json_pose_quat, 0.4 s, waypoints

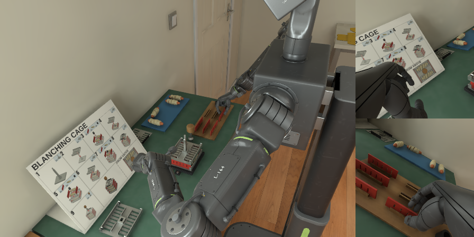R 354 -360 36, 0 26 -97, 100 0 0, 15, tips 13 26 105, 20 53 105, 5 53 105, -9 34 56, -18 33 50. L 448 202 132, 7 -36 -93, -97 18 -14, 19, tips 14 -18 91, 14 -61 92, 5 -37 62, -8 -34 55, -18 -33 50. Base. Camera 15 759 855, 38 -71 -59, -90 -44 -5
{"right": {"position": [0.354, -0.360, 0.036], "rotation": [0.091, -0.701, -0.701, -0.092], "gripper": 0.015, "thumb": [0.013, 0.026, 0.105], "index": [0.020, 0.053, 0.105], "middle": [0.005, 0.053, 0.105], "ring": [-0.009, 0.034, 0.056], "little": [-0.018, 0.033, 0.050]}, "left": {"position": [0.448, 0.202, 0.132], "rotation": [0.089, 0.621, -0.761, 0.165], "gripper": 0.019, "thumb": [0.014, -0.018, 0.091], "index": [0.014, -0.061, 0.092], "middle": [0.005, -0.037, 0.062], "ring": [-0.008, -0.034, 0.055], "little": [-0.018, -0.033, 0.050]}, "base": [0.000, 0.000, 0.000]}

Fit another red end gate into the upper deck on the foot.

{"right": {"gripper": 0.000, "thumb": [0.013, 0.036, 0.105], "index": [0.020, 0.047, 0.105], "middle": [0.005, 0.045, 0.105]}, "left": {"little": [-0.018, -0.033, 0.049]}}
